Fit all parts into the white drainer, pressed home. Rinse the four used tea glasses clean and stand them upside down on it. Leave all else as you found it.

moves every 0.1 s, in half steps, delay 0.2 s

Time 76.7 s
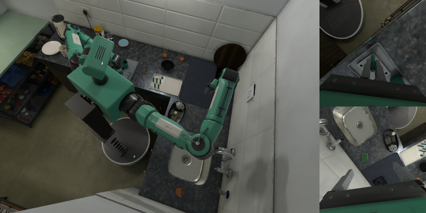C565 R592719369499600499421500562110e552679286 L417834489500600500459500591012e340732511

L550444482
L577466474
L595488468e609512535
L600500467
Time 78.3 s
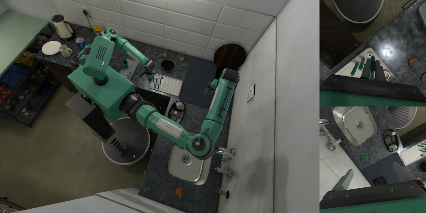C565 R593719369499600499421500562110e552679286 L491823466500600500459500591012e413739513

hold
hold
hold
L496508499
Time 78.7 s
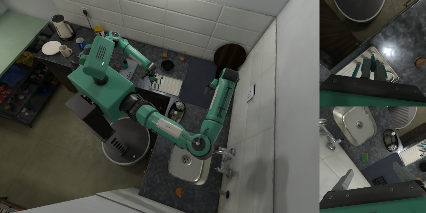C565 R592719369499600499421500562110e552678286 L493828466500600500459500591012e417743510

L494516500
L494514500
L497510500
L496506499
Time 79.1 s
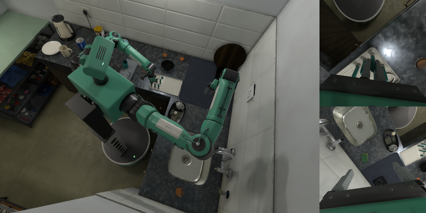C565 R593719369499600499421500562110e552679286 L493831466500600500459500591012e417744510

hold
L497502497
L500502497
L500500500
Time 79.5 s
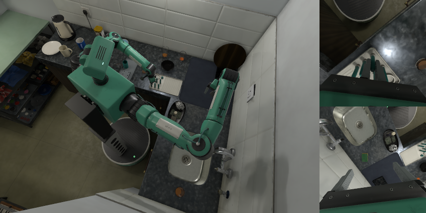C565 R593719369499600499421500562110e552679286 L493832466501600500459500591012e417745510

L499500504
L496500502
L493502499
hold
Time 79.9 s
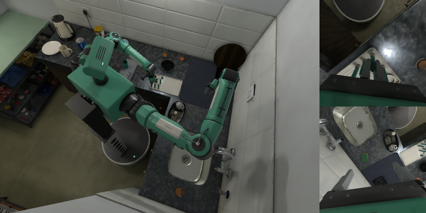C565 R592719369499600499421500562110e552679286 L493832466500600500459500591012e417745510

L497502497
L498506499
L498510499
hold
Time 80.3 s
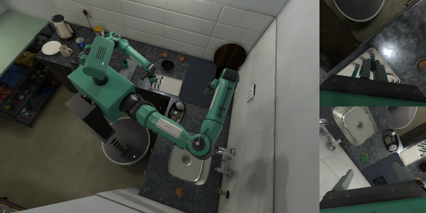C565 R592719369499600499421500562110e552679286 L493832466500600500459500591012e417745510

hold
L496516499
L496526499
L497532500
L497534500
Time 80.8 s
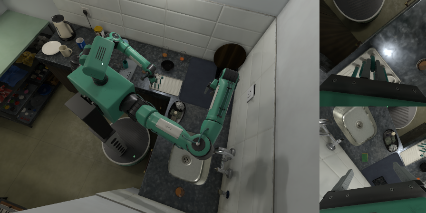C565 R592719369499600499421500562110e552679286 L493833466500600500459500591012e417746509

L496536499
L496534499
L496520499
L496508499497500500514
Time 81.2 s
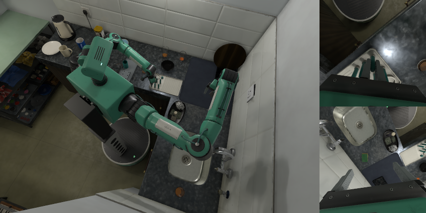C565 R592719368499600500421500562110e552678286 L493834466500600501459499591012e418746509

L496504499
L497492500
L496466499501500498500
L494444498501500498540
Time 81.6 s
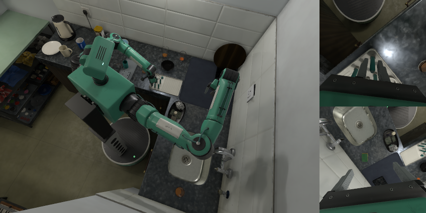C565 R593720369499600499421500562110e552679286 L493835466500600500459500591026e417747509

L490422502500500500540
L483414514500500500521
L456442539500500500500
L430478561
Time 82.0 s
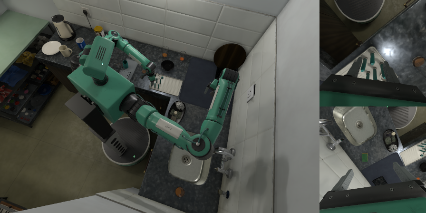C565 R592719368499600499421500562110e552679286 L492824466500600500459500591066e416740511

L415498572
L414500573
L415500572
L417500569
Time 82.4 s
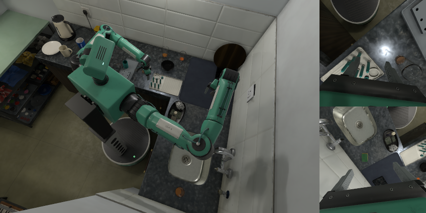C565 R592719369499600499421500562110e552679286 L479817478500600500459500591068e399734518

L416500570
L415500572
L415498572e410478494
L415498572e414480490
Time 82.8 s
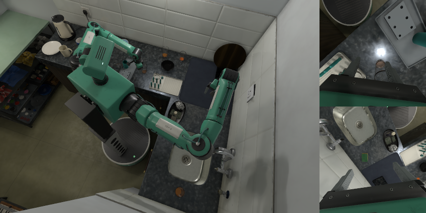C565 R593719369499600499421500562110e552679286 L461817493500600500459500591068e377731520

L419500570e420482486
L418500572
L418500572
L422504567
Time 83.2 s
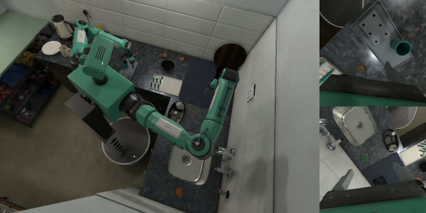C565 R592719369499600499421500562110e552679286 L443817509500600499459501591068e357726518

L443520546
L469536524
L489526509
L497508503
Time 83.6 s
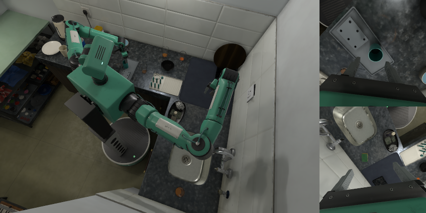C565 R592719369499600499421500562110e552679286 L427819523500600499459501591068e343725513

hold
L497498497
hold
hold
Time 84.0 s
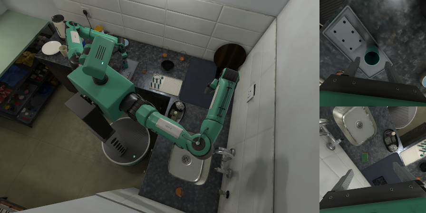C565 R592719369499600499421500562110e552679286 L426822524500600499459501591068e343726513

L498526496
L498554493
L498560493
L498552496e522518505
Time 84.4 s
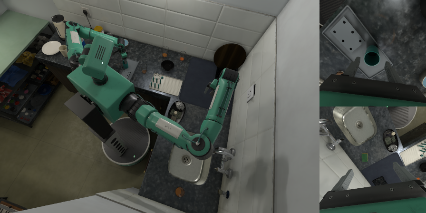C565 R592719369499600499421500562110e552679286 L425825524500600499459500591068e343727513

L498530499
L498508499
hold
L498498499501500498460
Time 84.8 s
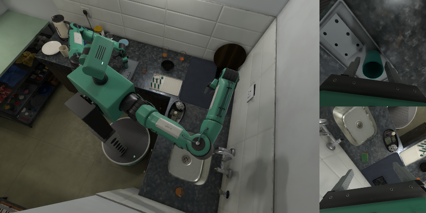C565 R592719369499600499421500562110e552679286 L425836523500600499459501591068e347731514

L498498499501500498460
L498498499500500500460
L498498499500500500490
L500498500500500500490
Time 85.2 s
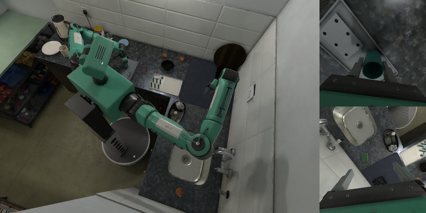C565 R592719369499600499421500562110e552679286 L425836523500600500459500591049e347731514

L497498500500500500490
L498494499
L498472499
L498446499
L497418497
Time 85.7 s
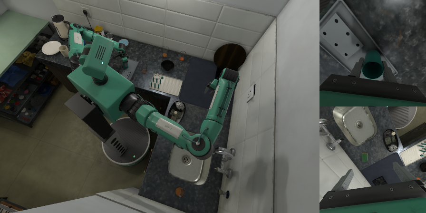C565 R592719369499600499421500562110e552679286 L425835523500600500459500591049e347731514

L500400497
L514402493
L536416486
L566452475e554484523
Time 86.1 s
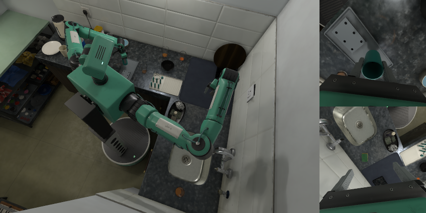C565 R592719369499600499421500562110e552679286 L426819523500600500459500591049e341725513

L591484465
L603498459
L603500459
L600498460
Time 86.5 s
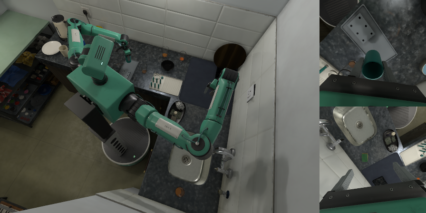C565 R592719369499600499421500562110e552678286 L439807518500600500459500591048e352722517

L600498460e609506511
L600498460
L601498462
L602498461
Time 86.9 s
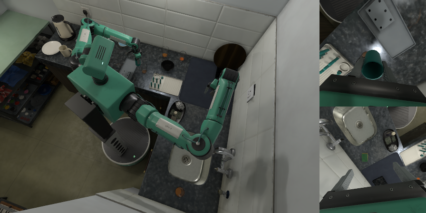C565 R592719369499600499421500562110e552679286 L462808510500600500459500591048e375724521

L599498461
L598498463
L595502463
L584516466
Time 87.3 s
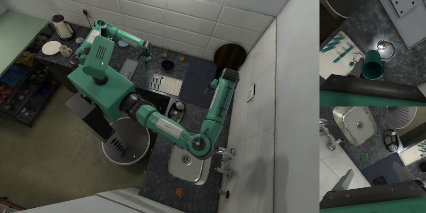C565 R593719369499600499421500562110e552679286 L486807501500600500459500591048e398726519

L567536473
L534560487
L510578495
L497574500
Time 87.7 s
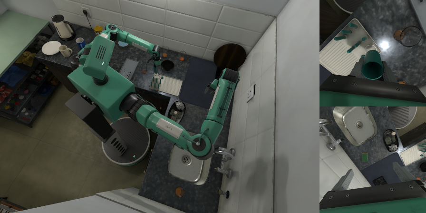C565 R593720369499600499421500562110e552679286 L505812494500600500459500591048e417731513

L494560500
L496534499
hold
L497498500
